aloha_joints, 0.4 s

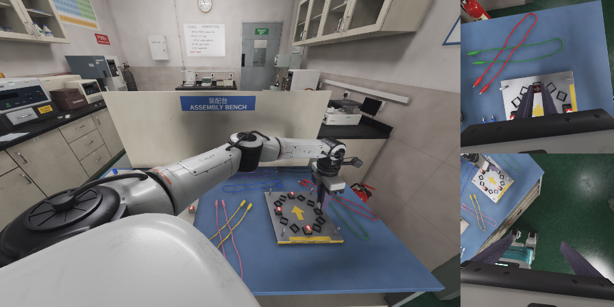R joints 149 32 -99 85 -40 116 -119, 335 -164 524, 0 0 -100, 0 -100 0, 128. L joints 83 19 -92 41 -88 71 -13, 671 191 76, 16 -12 -98, -58 -82 0, 19. Torso joints 403. Base. Head 54 32. Camera 123 72 574, 50 68 -53, 81 -59 0
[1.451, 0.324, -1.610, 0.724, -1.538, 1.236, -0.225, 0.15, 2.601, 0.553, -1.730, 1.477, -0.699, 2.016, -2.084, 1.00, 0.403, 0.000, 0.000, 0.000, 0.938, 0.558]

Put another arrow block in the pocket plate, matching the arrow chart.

[1.441, 0.323, -1.611, 0.717, -1.541, 1.224, -0.233, 0.00, 2.600, 0.554, -1.730, 1.477, -0.698, 2.016, -2.084, 1.00, 0.403, 0.000, 0.000, 0.000, 0.937, 0.558]
